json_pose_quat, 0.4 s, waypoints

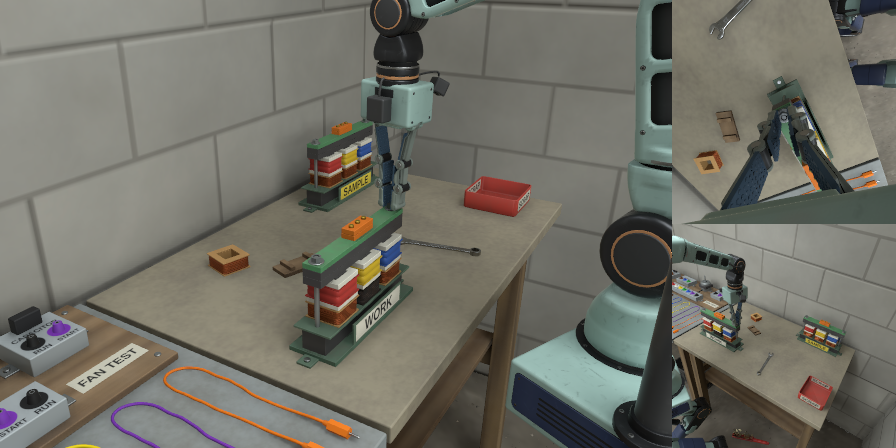R 398 125 172, 1 0 -100, -98 -21 -1, 12. Base. Camera -319 717 530, 76 -51 -40, -56 -83 0
{"arm": {"position": [0.398, 0.125, 0.172], "rotation": [0.003, -0.778, 0.628, -0.001], "gripper": 0.012}, "base": [0.000, 0.000, 0.000]}

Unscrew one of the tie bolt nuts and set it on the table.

{"arm": {"rotation": [0.003, -0.965, 0.263, -0.004], "gripper": 0.000}}
